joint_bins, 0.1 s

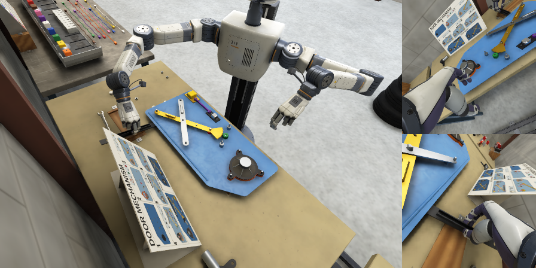R joints 91 45 -96 66 117 -52 -54, 692 -270 46, 15 -5 -99, 46 89 2, 9, tips 14 34 124, 23 57 126, 6 58 124, -10 43 56, -22 42 51. L joints 67 87 -47 131 90 -70 21, 421 300 161, 0 0 -100, -91 42 0, 60, tips 15 -9 125, 24 -85 125, 6 -84 125, -10 -40 66, -22 -39 59. Torso joints 616. Base. Camera 1149 266 826, -58 -26 -77, -47 88 6

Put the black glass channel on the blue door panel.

128 129 127 130 127 130 132 0 128 128 128 128 128 128 128 128 128 128 128 128 128 128 128 128 128 128 128 128 128 128 161 128 128 128 128 128 128 128 128 128 128 128 128 128 128 128 128 128 128 128
